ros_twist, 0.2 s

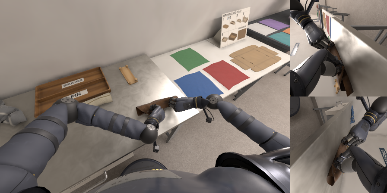R 452 -228 890, 70 24 -67, -30 95 3, 0, tips 15 40 125, 22 52 126, 4 50 126, -13 47 122, -28 49 110. L 411 -97 890, 70 25 -67, -31 95 4, 0, tips 14 -44 124, 23 -53 126, 2 -50 126, -13 -47 122, -28 -49 109. Base. Head -9 54. Camera 122 -11 1469, 58 -9 -81, -15 -99 0

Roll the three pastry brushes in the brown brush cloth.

right_twist: {linear: {x: -0.003, y: -0.003, z: -0.003}, angular: {x: 0.00, y: 0.00, z: 0.00}}
right_gripper: {position: 0.000}
right_thumb: {thumb_x: 0.000, thumb_y: 0.000, thumb_z: 0.000}
right_index: {index_x: 0.000, index_y: 0.000, index_z: 0.000}
right_middle: {middle_x: 0.000, middle_y: 0.000, middle_z: 0.000}
right_ring: {ring_x: 0.000, ring_y: 0.000, ring_z: 0.000}
right_little: {little_x: 0.000, little_y: 0.000, little_z: 0.000}
left_twist: {linear: {x: -0.008, y: -0.003, z: -0.004}, angular: {x: 0.00, y: 0.00, z: 0.00}}
left_gripper: {position: 0.000}
left_thumb: {thumb_x: 0.000, thumb_y: 0.000, thumb_z: 0.000}
left_index: {index_x: 0.000, index_y: 0.000, index_z: 0.000}
left_middle: {middle_x: 0.000, middle_y: 0.000, middle_z: 0.000}
left_ring: {ring_x: 0.000, ring_y: 0.000, ring_z: 0.000}
left_little: {little_x: 0.000, little_y: 0.000, little_z: 0.000}
cmd_vel: {linear: {x: 0.000, y: 0.000}, angular: {z: 0.00}}
head: {pan: 0.00, tilt: 0.00}
